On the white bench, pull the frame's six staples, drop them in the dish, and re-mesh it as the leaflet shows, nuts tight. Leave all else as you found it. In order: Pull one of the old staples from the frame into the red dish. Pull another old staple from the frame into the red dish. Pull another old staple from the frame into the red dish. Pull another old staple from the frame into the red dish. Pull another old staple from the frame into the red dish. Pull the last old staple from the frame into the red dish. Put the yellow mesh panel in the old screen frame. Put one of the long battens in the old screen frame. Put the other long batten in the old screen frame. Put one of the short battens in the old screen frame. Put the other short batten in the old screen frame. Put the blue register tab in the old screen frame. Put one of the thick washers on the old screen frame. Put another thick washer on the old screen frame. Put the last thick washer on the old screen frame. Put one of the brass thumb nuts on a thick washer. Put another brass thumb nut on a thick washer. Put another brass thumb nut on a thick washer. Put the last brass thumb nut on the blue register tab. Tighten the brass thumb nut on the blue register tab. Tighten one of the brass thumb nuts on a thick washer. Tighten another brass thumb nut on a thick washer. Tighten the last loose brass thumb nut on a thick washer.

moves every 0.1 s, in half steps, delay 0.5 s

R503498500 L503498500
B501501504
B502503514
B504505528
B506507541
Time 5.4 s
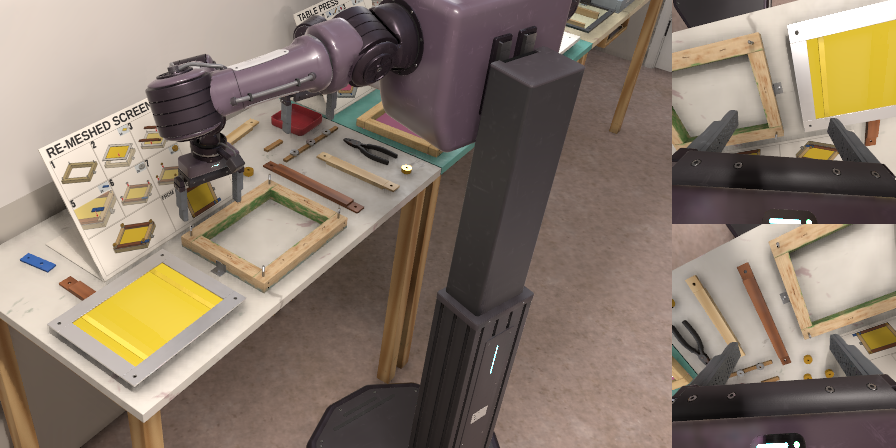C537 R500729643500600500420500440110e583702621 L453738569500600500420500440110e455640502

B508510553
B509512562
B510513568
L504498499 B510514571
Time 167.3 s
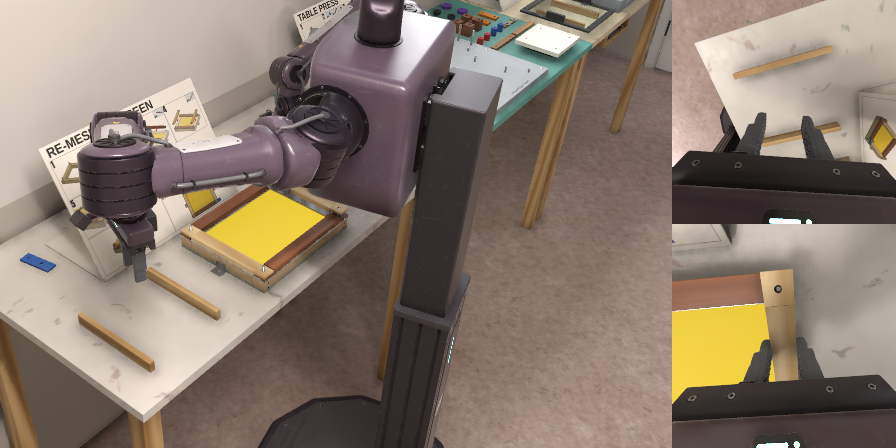C537 R491770637500600500560500580029e538662681 L423743526500600500445500583042e440645460

hold
hold
R501500501500500500513
hold
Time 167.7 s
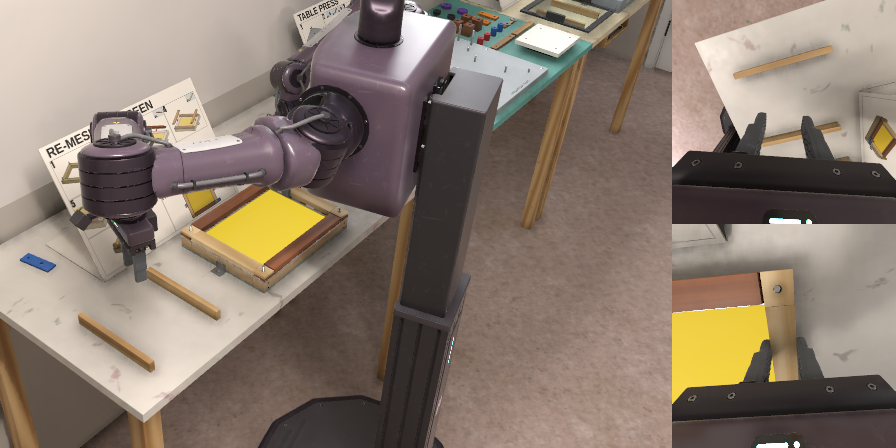C537 R491773637500600500560500580029e537664681 L423743526500600500445500583042e440645460

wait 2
R501500499
hold
R501484499
R501458499
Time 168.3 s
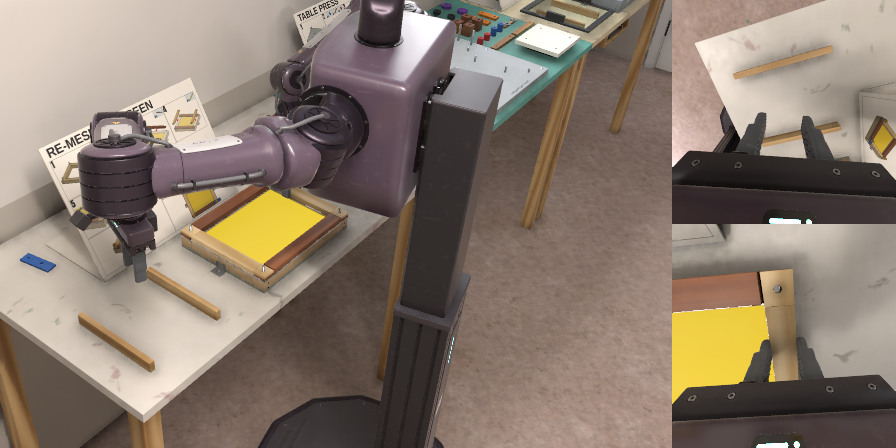C537 R491773637500600500559500580036e537664681 L423743525500600500445500583042e440645460

R501446499
R503446500
R503462500
R501482499
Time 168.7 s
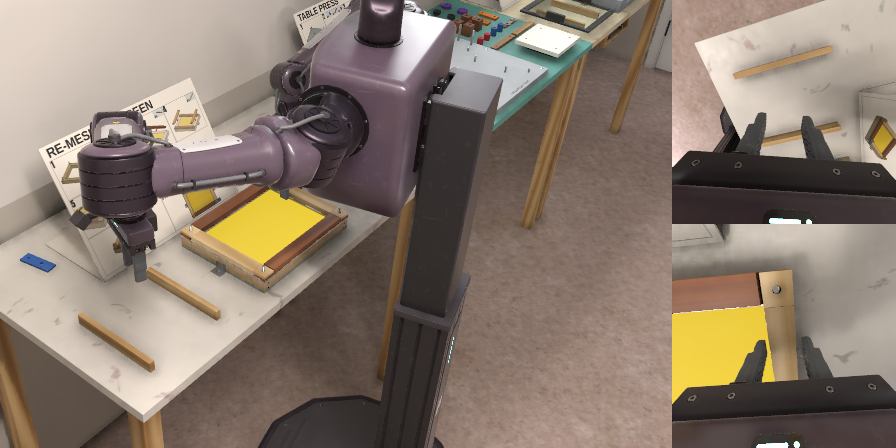C537 R491772637500600500560500580042e538663681 L423743526500600500445500583042e440645460

hold
hold
hold
B500501497
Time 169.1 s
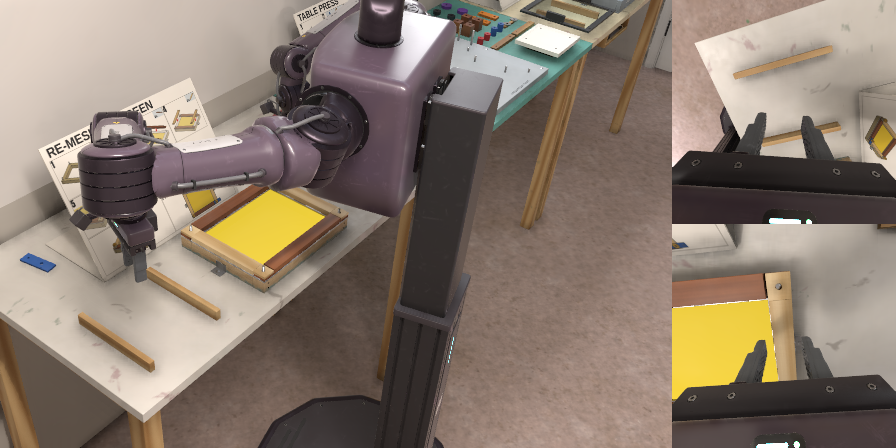C537 R492761637500600500560500580042e542660681 L423743526500600500445500583042e440645460

B498502487
B496504472
B494506458
B493507447
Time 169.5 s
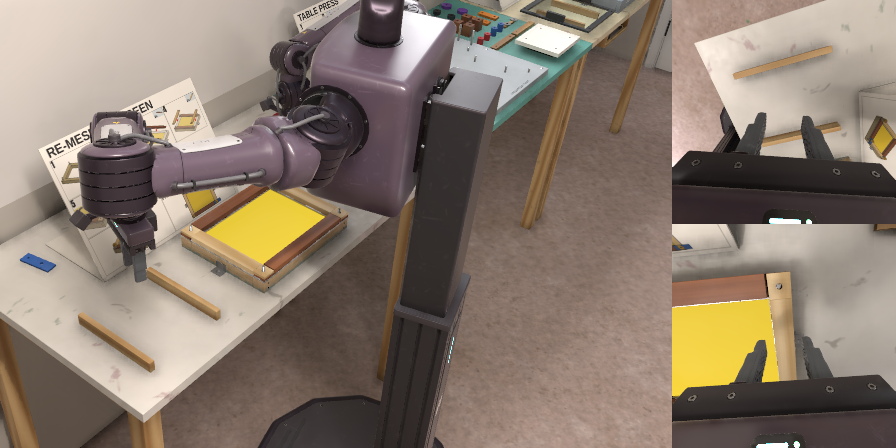C537 R491761637500600500560500580042e542660681 L423743526500600500445500583042e440645460

B492508439
B491510433
B491510430
B491510430
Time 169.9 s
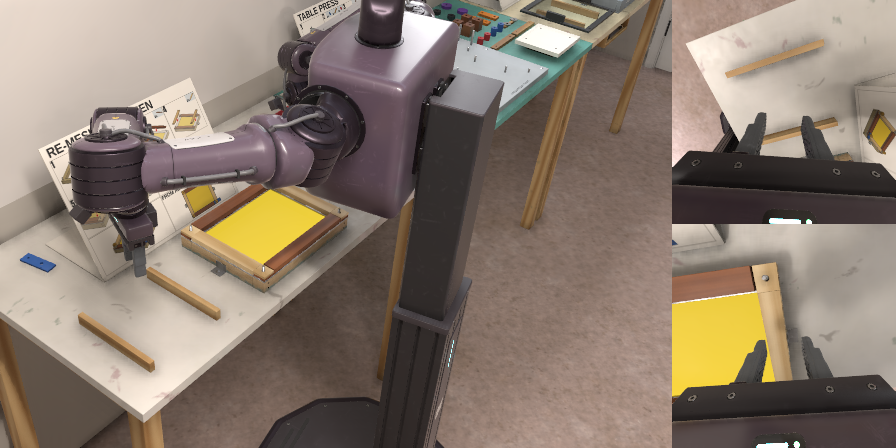C537 R499761639500600500566500575042e553660678 L423743533500600500452500588042e434645466

B491509433
B492509440
B493507449
B494505460
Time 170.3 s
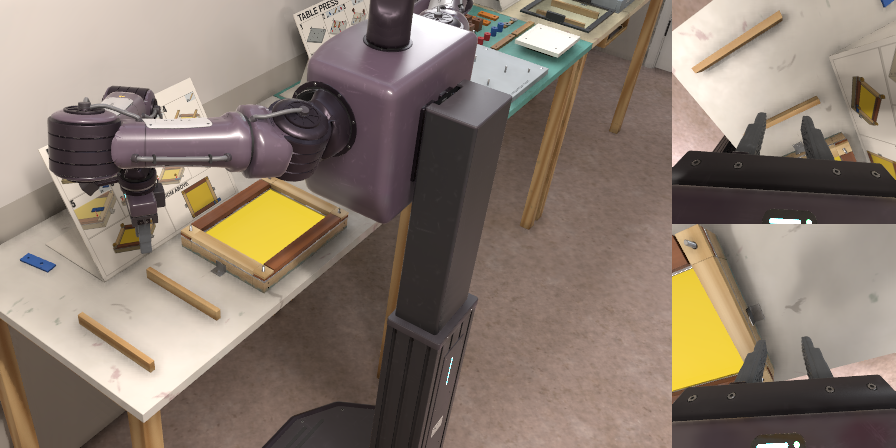C537 R521761639500600500580500561042e581660668 L424743551500600500470500596042e422645483

B496503474
B499502489
hold
hold
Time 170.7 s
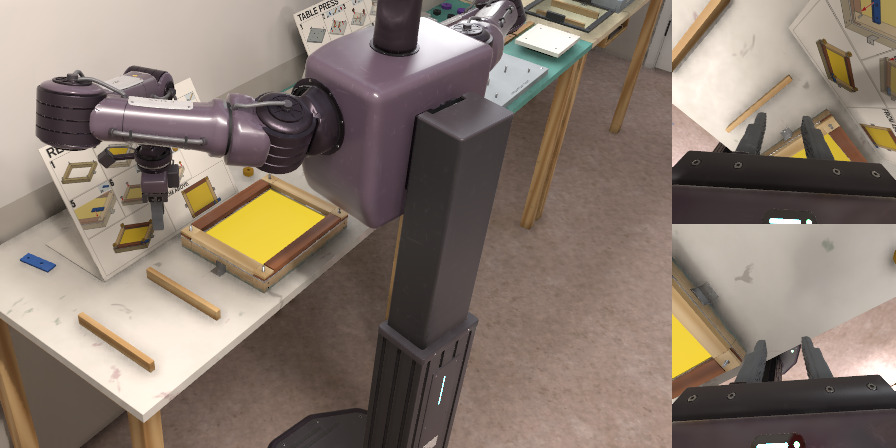C537 R540761636500600500590500545042e605660652 L429743568500600500489500599042e413645502

hold
hold
hold
hold
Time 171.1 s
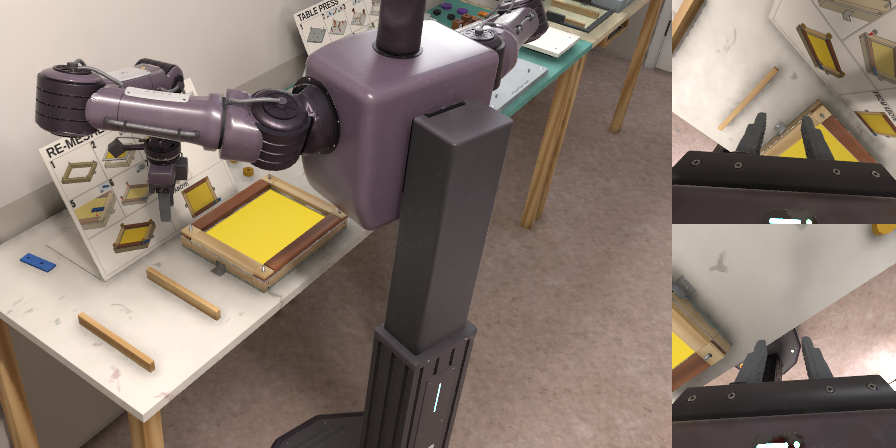C537 R545761635500600500592500540042e610660648 L430743572500600499494500600042e412645507

hold
hold
R496488527 L483504483503486497540
R492476557 L466510466506472494540
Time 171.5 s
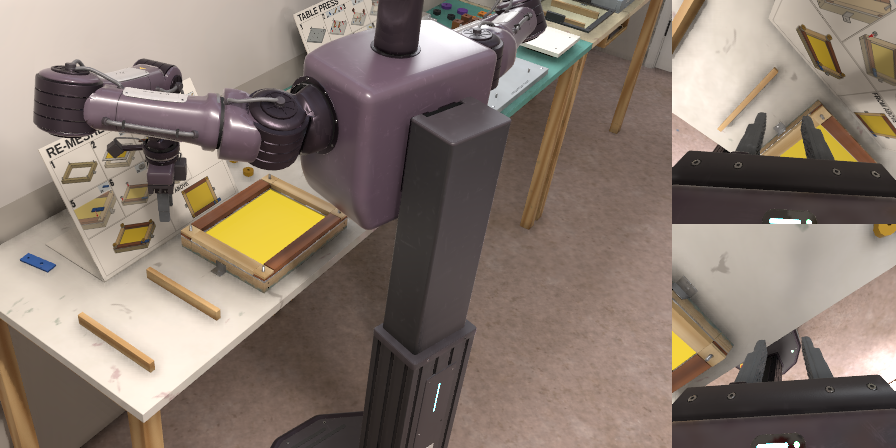C537 R545761635500600500592500540042e610660648 L430743572500600500494500600042e412645506

R490466576 L459514459504466493540
R487462588 L459514459504466493540
R487462596 L457512461507466493537
R487462596 L457512461507466493500
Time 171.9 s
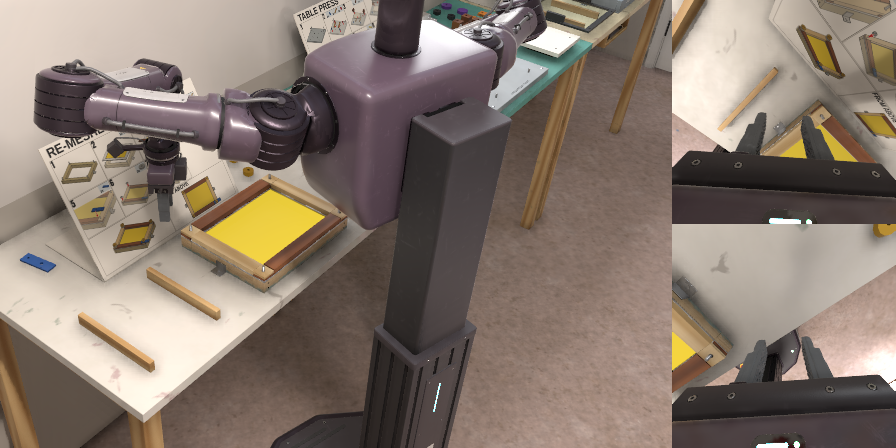C537 R544760637500600500592500540042e610659648 L428743570501600500489500599042e412646504

R488462595 L457512461504466493500
R490464591e469482515 L457514464504466493500
R491470575e466478515 L457514467506464494500
R492476554e472476512 L457512467506464494500
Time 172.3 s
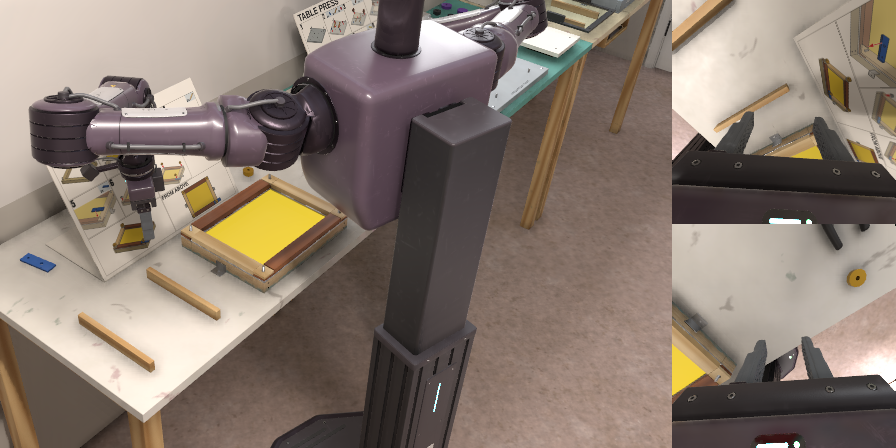C537 R541752657500600500592500540042e610657648 L419746562506600505464497593086e415650489

R498486528e479484507 L456510471504466493500
R500494508 L456512476504466493500
L459512482506466494500
L459510488506466494500
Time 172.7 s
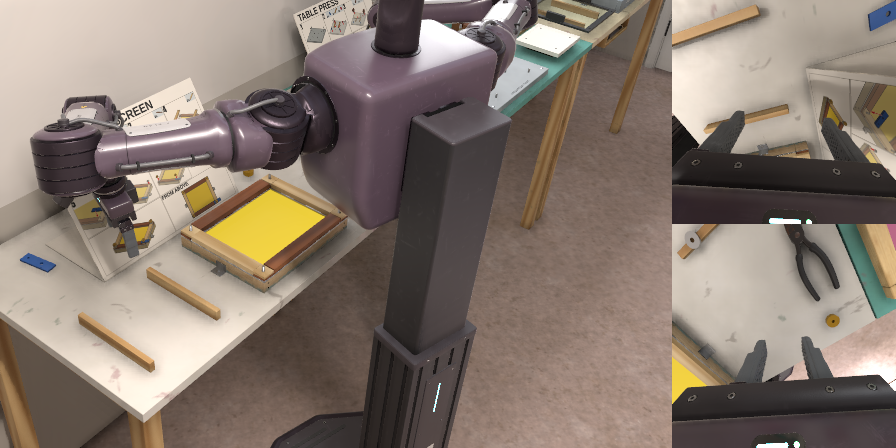C537 R539745677500600500592500540042e604653651 L409750554509599511440496580095e419654479

L456510493507466493500
L453512496504468493500
L442516505503480497500
L429518515
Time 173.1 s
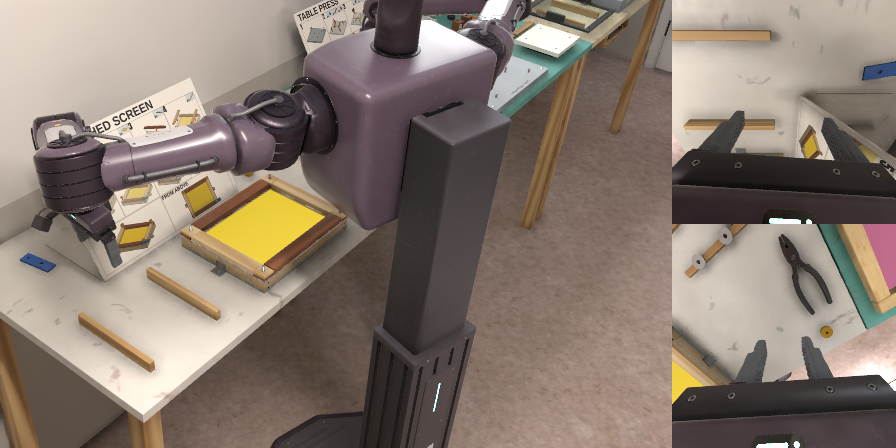C537 R538743680500600500592500540042e602651652 L399753549511598518421498561095e421656474

L421520529500500500500
L417520545
L419520558
L427518563
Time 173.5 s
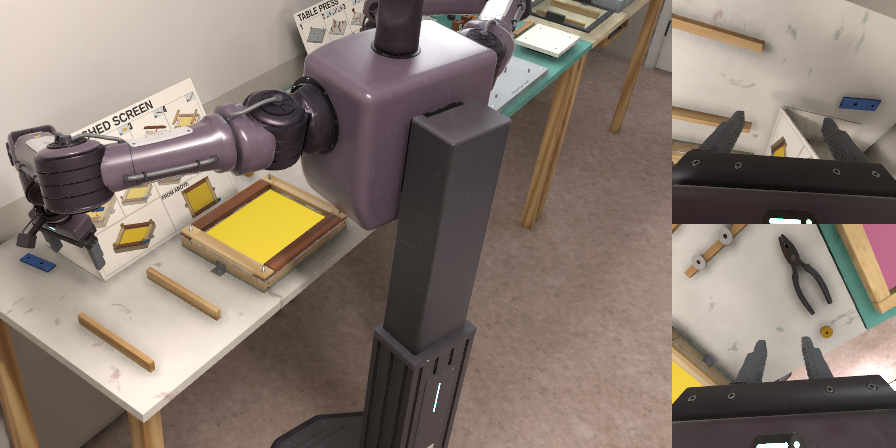C537 R538743680500600500592500540042e602651652 L387756548511597523409500542095e419656477

L444512554
L459508539
L479504519
hold
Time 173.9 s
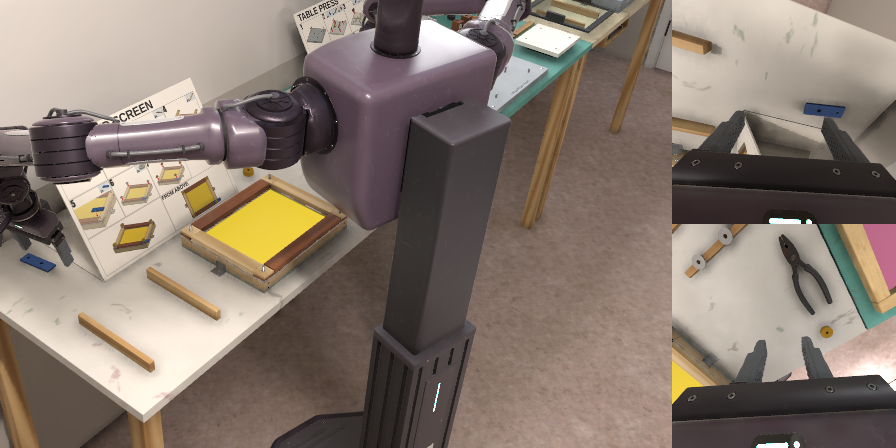C537 R538743680500600500592500540042e602651652 L368761558512597523409501542095e412657498

hold
hold
hold
hold
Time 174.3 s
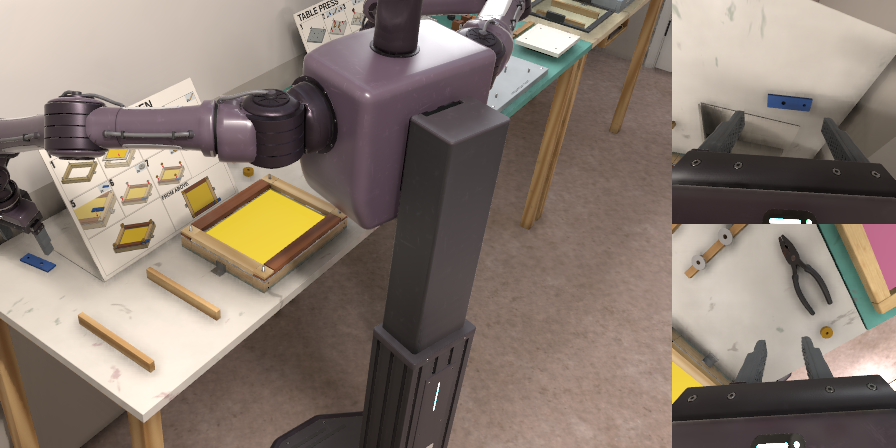C537 R538743681500600500592500540042e602651652 L359764567511597523409501542095e411661516

R503500500 L506496500
L506496500
hold
hold
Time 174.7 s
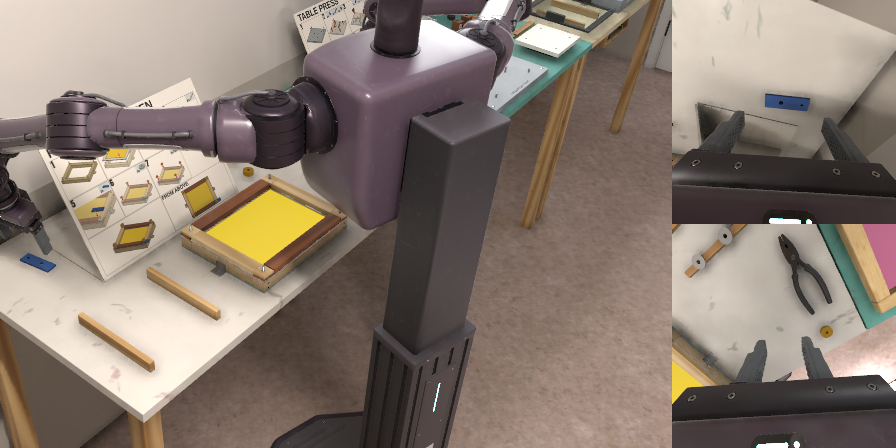C537 R538743680500600500592500540042e602651652 L359764567511597524409500542095e411661515

hold
L503522506500502500500
L503546514500504500500
L504556518
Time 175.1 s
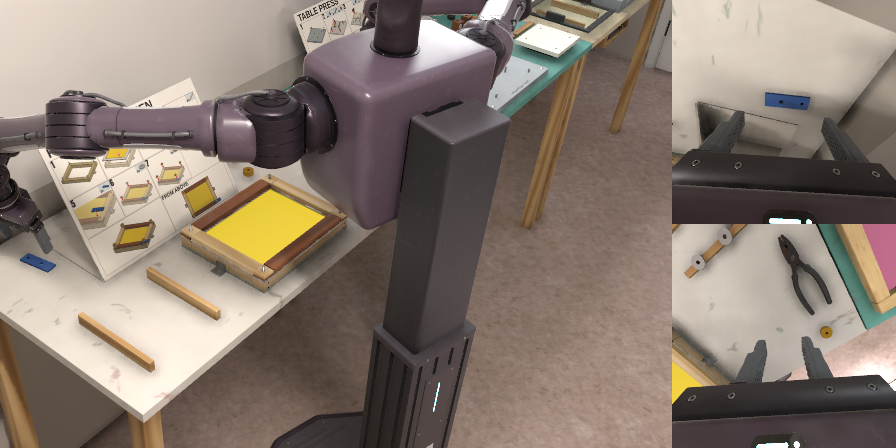C537 R538743680500600500592500540042e602651652 L359763567511597523409500542095e411661515

L506556517500502500500
L507548513
L507538510
L506520503
L504504499
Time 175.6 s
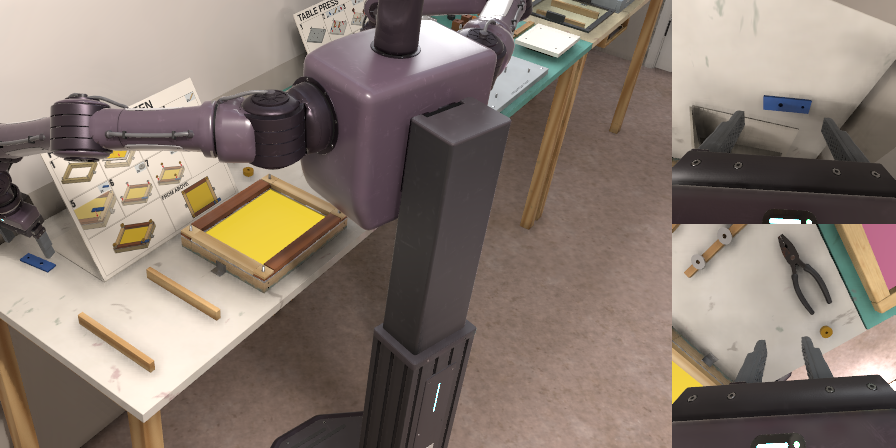C537 R538743680500600500592500540042e602651652 L359770570512597523410501543095e412667522

hold
R501500499 L503498497501500501460
L503498497501500501460
L503498497500500500460
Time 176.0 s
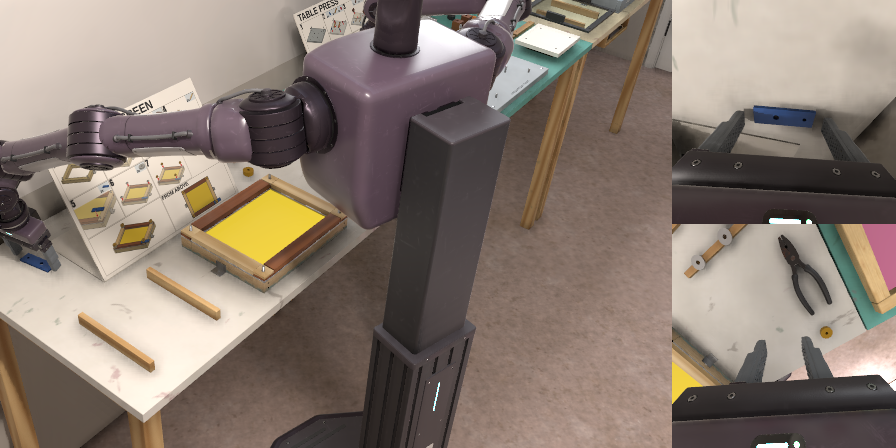C537 R538743681500600500592500540042e602651652 L360781573512597523410501544094e415675528

hold
hold
L504498499500500500460
L504498499500500500490
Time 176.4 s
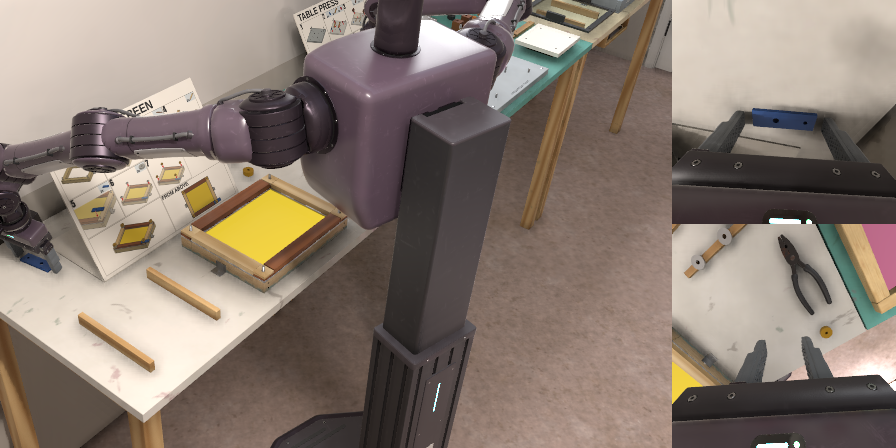C537 R538743681500600500592500540042e602651652 L360781573511596524410500544095e415675527

L504498499500500500490
L504498499500500500490
hold
hold
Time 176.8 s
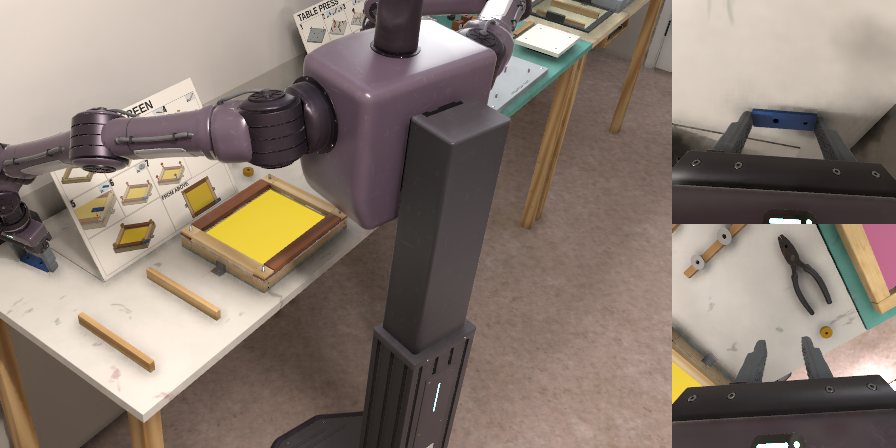C537 R538743681500600500592500540042e602651652 L360781573512597523410500544075e415675528

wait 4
L504498496
hold
hold
L503470489
L505442477
L528434460
L553440446
L570450440
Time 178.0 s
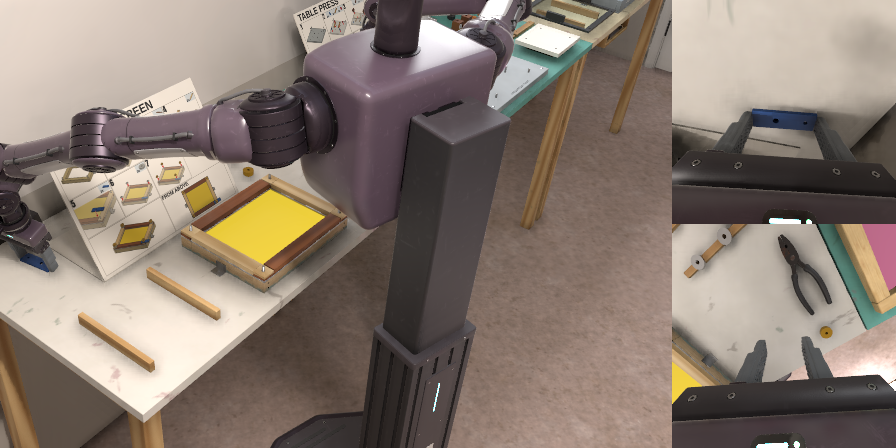C537 R538743681500600500592500540042e602651652 L360781573512597523410500544075e415675528

L581462440
L588470447
L593474456500502500500
L596478473500512500500
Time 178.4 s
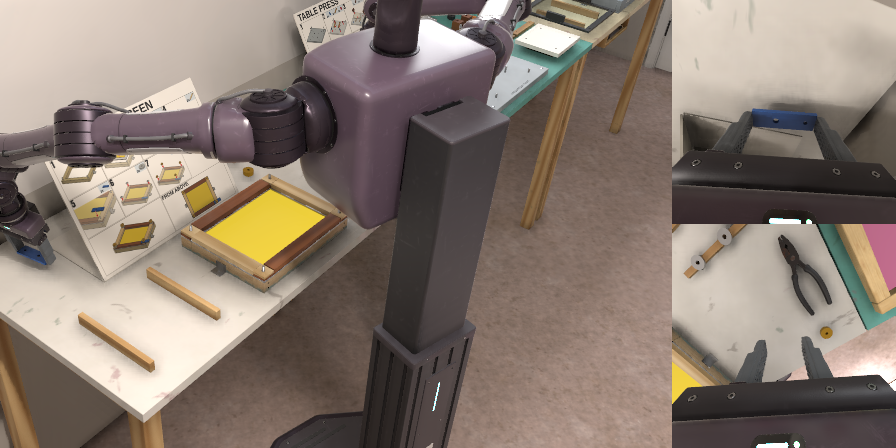C537 R538743681500600500592500540042e602651652 L363770567511597523410500544075e411663508

L600482486499522499500
L603488503499530499500
L605492513500534497500
L604496523501534499500
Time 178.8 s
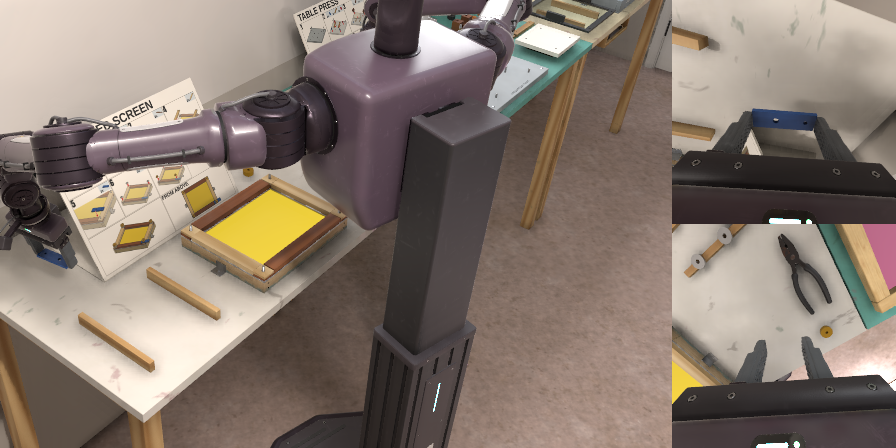C537 R538743680500600500592500540042e602651652 L381762554511597523410499544075e416658484

L604498528500532500500e488498521
L604498531500532500500e481494534
L602498533500534500500
L601498534500534500500
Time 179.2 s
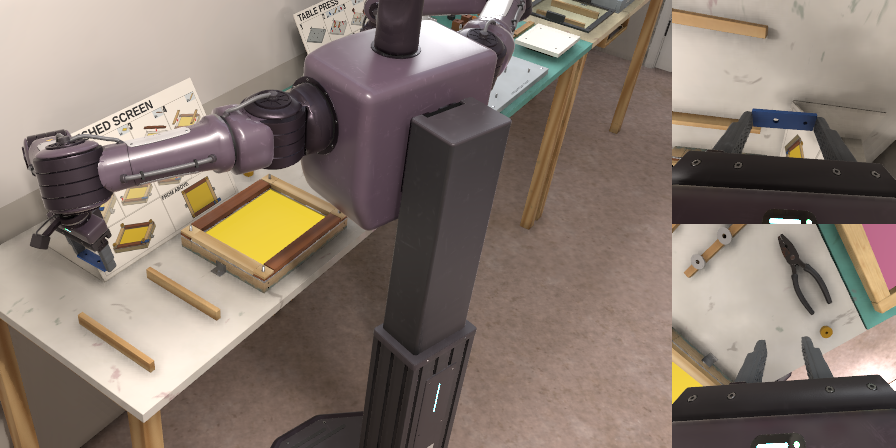C537 R538743680500600500592500540042e602651652 L403759552515597521420500560075e420658477

L601498534501534499500
L599498536501534499500
R501498499 L598500537500532500500
L595500540500532500500e483502603
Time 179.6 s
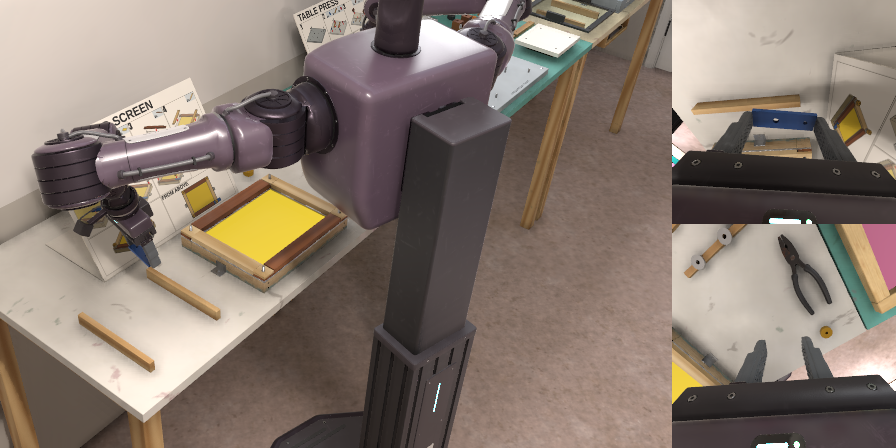C537 R538743680500600500592500540042e602651652 L426759559520597516438500578075e417657483

L597500541500534500500
L595500543500534500500
L594500544500534500500
L591500547501534499500e523508623
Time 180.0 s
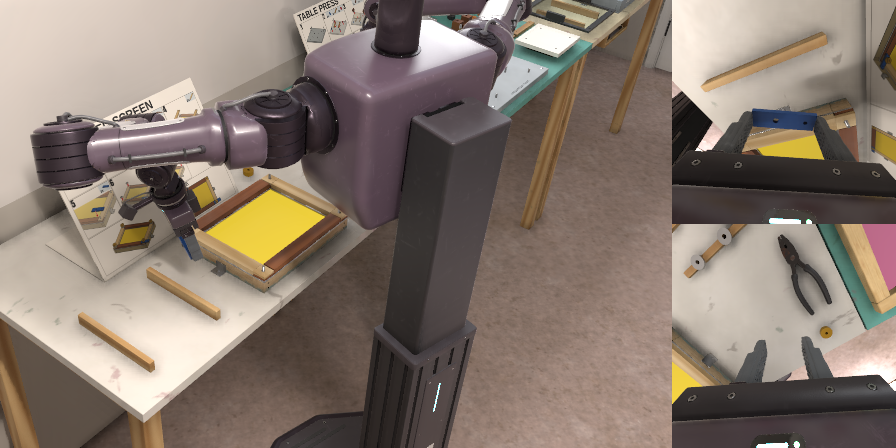C537 R538743681500600500592500540042e602651652 L448758567523597510460500592075e412659498

L590500548501534499500
L587500551500534500500
L588502550500534500500
L588502553501532499500
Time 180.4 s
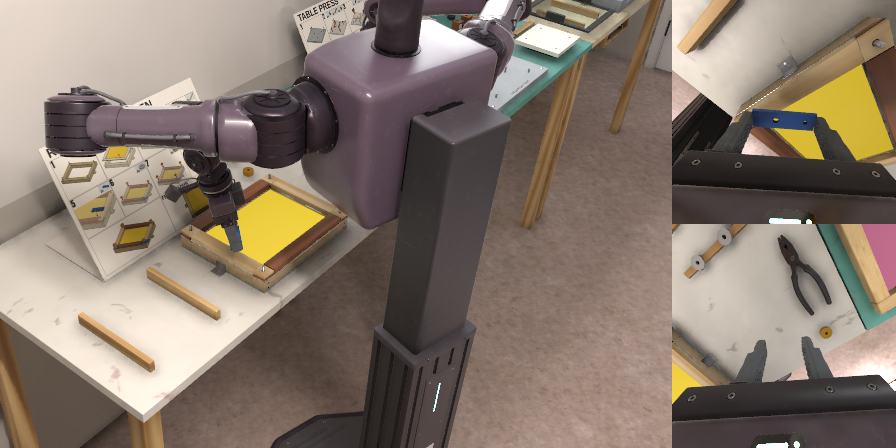C537 R538743681500600500592500540042e602651652 L470759577525597504485500599075e412661524

L585502553501532499500
L587502551500534500500e582504591
L585502553500534500500e589500584
L580508558503534500500e594498575
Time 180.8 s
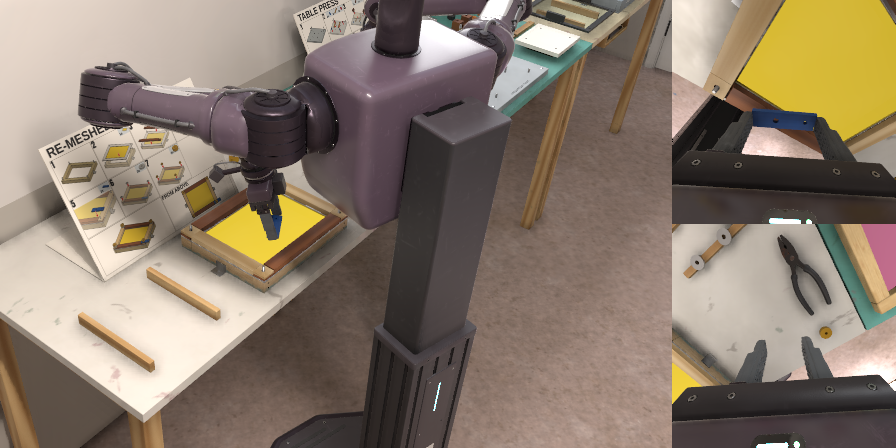C537 R538743681500600500592500540042e602651652 L490759588525597496512500599075e422663550

L573512560503532500500
L554512553500526500500
L537512539501520499500
L517508520
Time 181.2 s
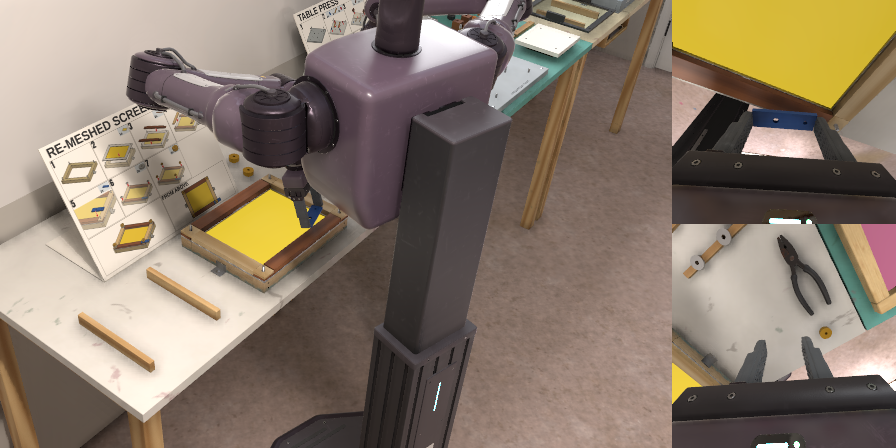C537 R538743681500600500592500540042e602651652 L509760601524597490537501593075e440664571

hold
hold
L499498499500500500500
hold
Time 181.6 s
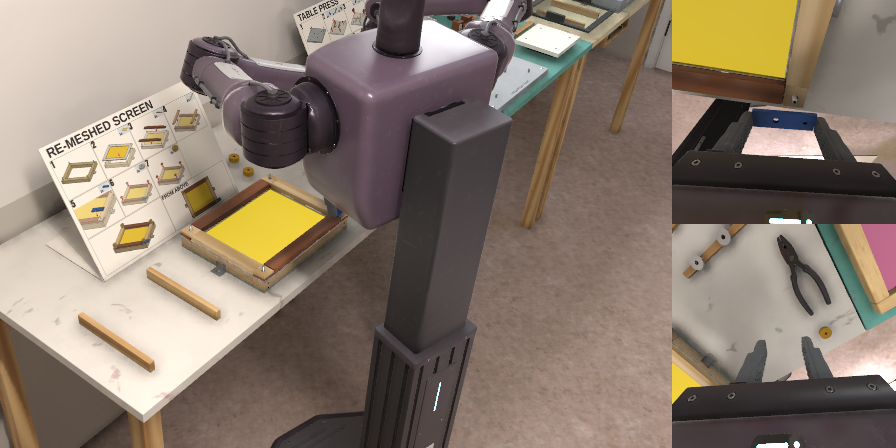C537 R539743681500600500592500540042e602651652 L524763614521597484557501582075e458665581

hold
hold
hold
L497498494
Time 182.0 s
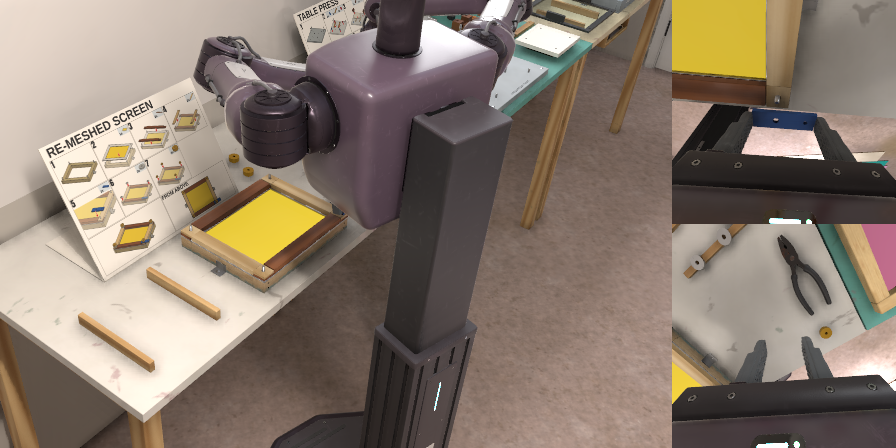C537 R538743681500600500592500540042e602651652 L525764615521597485559500581075e459665582

L494498494
hold
hold
L499500499
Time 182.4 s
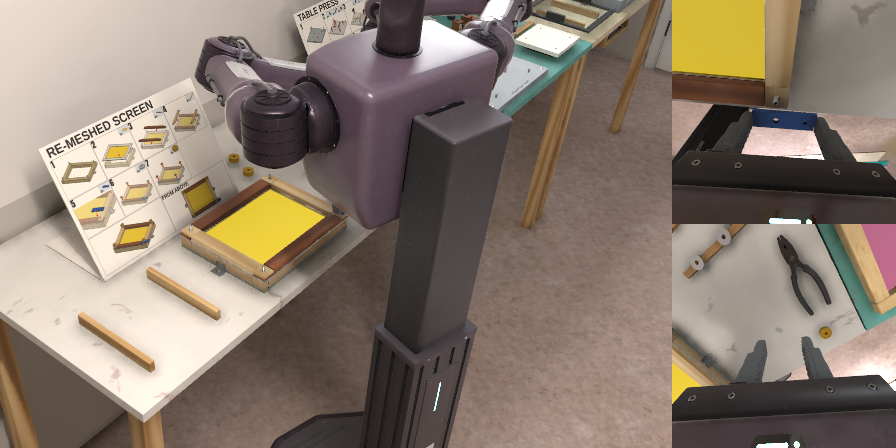C537 R539743681500600500592500540042e602651652 L525764616521597485559500581075e459665582

L489506506
L480510512501502501500
L486508509
L494504500500500500500
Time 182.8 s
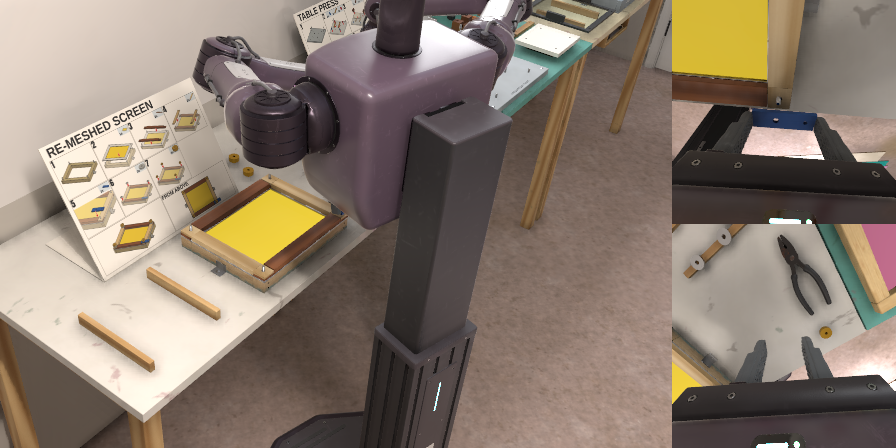C537 R538743681500600500592500540042e602651652 L524764615521597485559500581075e459665582

L499504496
L500506497
L500506497
L500504497
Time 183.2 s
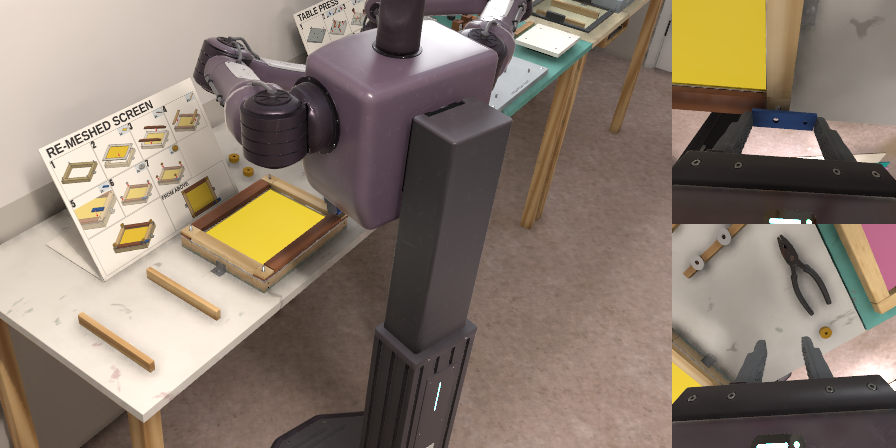C537 R538743681500600500592500540042e602651652 L522766618520597485560500580075e459665582

L500502497
hold
hold
L500504497
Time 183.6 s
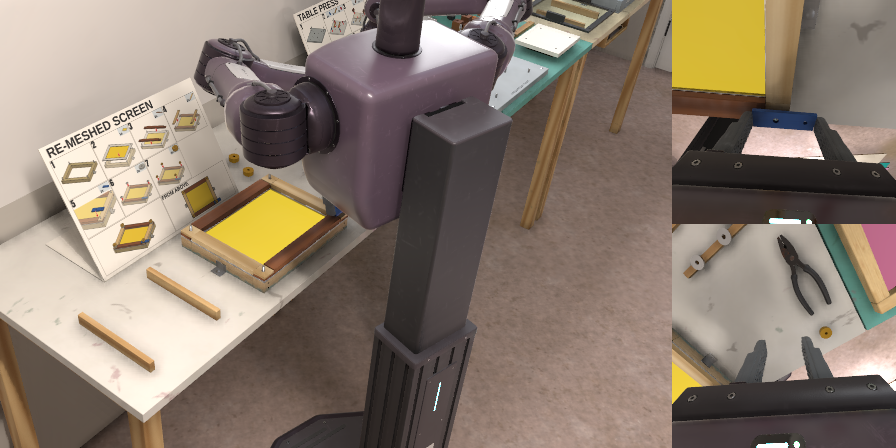C537 R538743681500600500592500540042e602651652 L522767618521597485560500580075e459666582

L500510497500500500515
L499508496
hold
hold
L500498497
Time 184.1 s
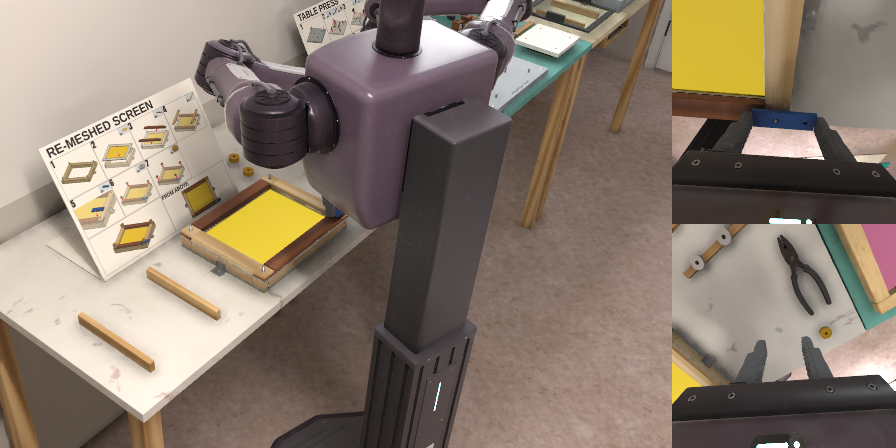C537 R538743681500600500592500540042e602651652 L522768618521597485560500580075e460667582

hold
hold
hold
hold
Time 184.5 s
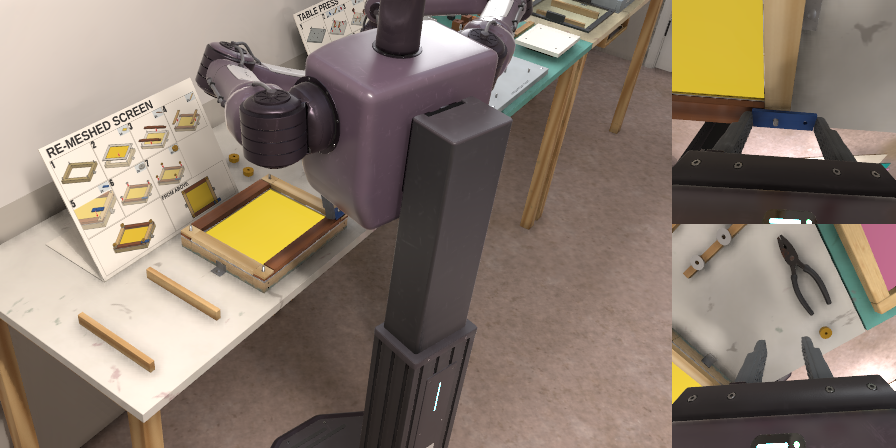C537 R538743681500600500592500540042e602651652 L522769618521597484560500580077e460667582

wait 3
L500494497
L499468496
L491444489
L466450464501500501500
L438466440504500504500e429470470
L424478429504500504500e420474456
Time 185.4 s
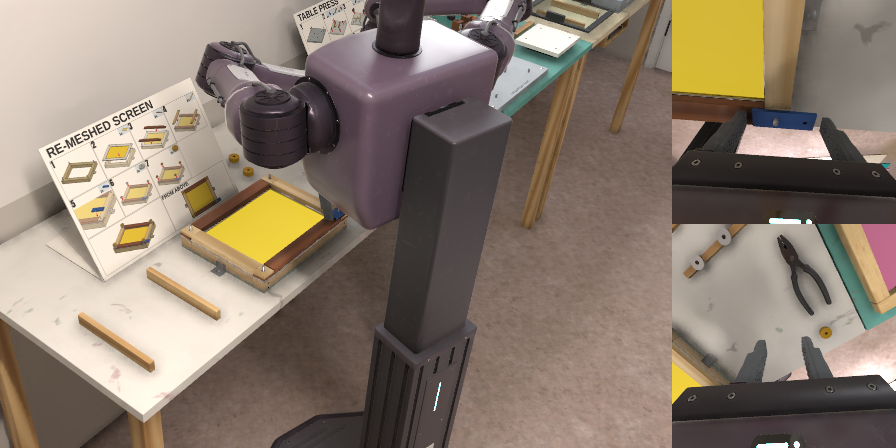C537 R538743681500600500592500540042e602651652 L522769618521597484560500580090e460667582

L423484425501500504500e426476450
L426486424501500504500
L426486427503500506500
L426486427503500506500
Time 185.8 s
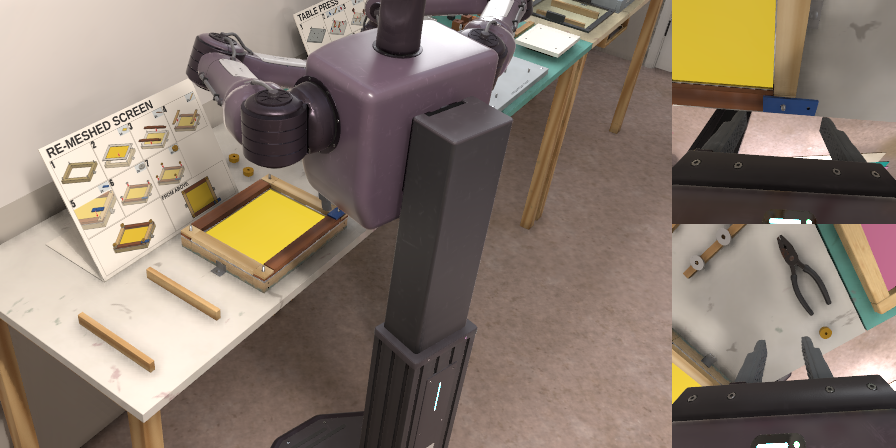C537 R539743681500600500592500540042e602651652 L516760613519597486560500580090e449660577

R497500497500502500494 L424486426503500506500
R479508502500514500500 L423488425503500506500
R458518506500526500500 L424486426503500506500e451472416
R449522509500532500500 L424488426501500504500
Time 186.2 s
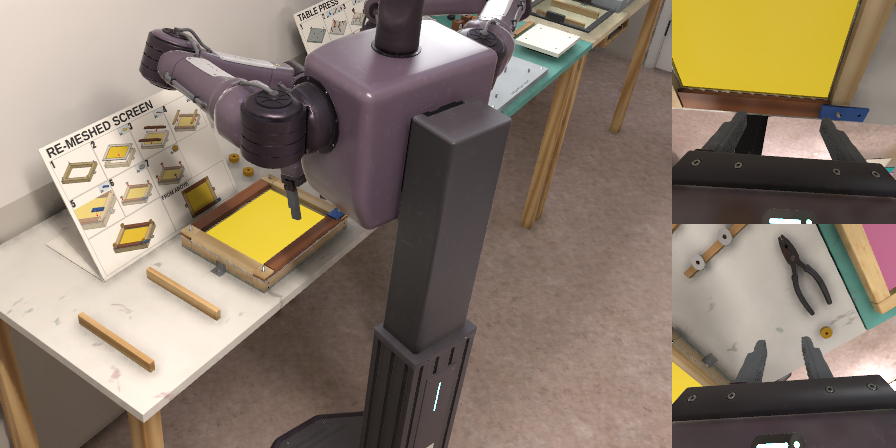C537 R538743681500600500592500540042e602651652 L499756597516598488560500580090e432655564

R446522512500534500500 L423488427501500504500
R446524509500536500500 L424486426503500506500
R448524508501536501500 L424486426503502506500
R448522511503534500500 L427486426504500504500
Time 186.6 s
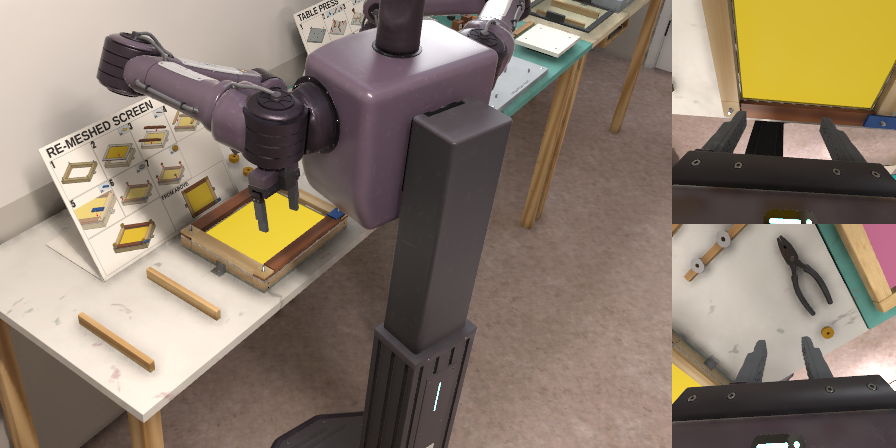C537 R535745682500600500594500533042e597652654 L482753581512599491559500580090e419650546

R446522512503534500500 L426486424503500506500e501516356
R445524511500534500500 L424486426503500506500e518522356
R445524511500534500500 L423486427503500506500
R445524511501534501500 L424486429503500506500
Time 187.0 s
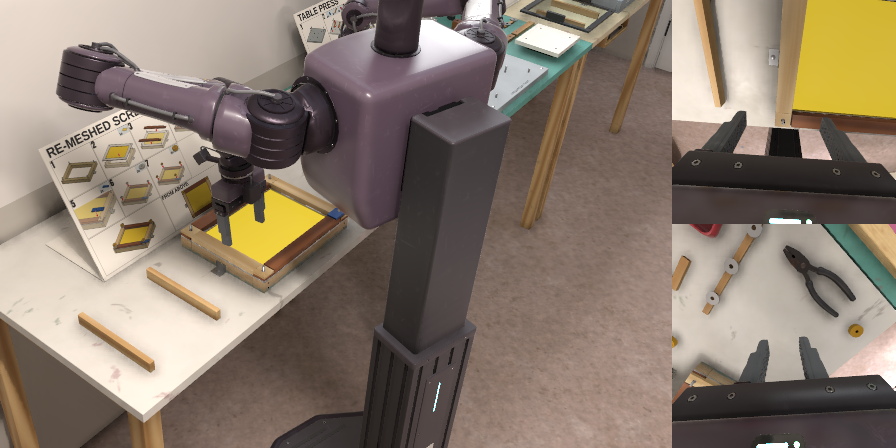C537 R523751684500600499600500507036e585655656 L465750565509599494560500580090e412647520

R448524511501534501500 L427488429501500504500
R449520512501534501500 L426486427503500506500e568538393
R451518513500534500500 L427486429503498506500e568520413
R456518510500532500500 L440490438501498504500e552500444
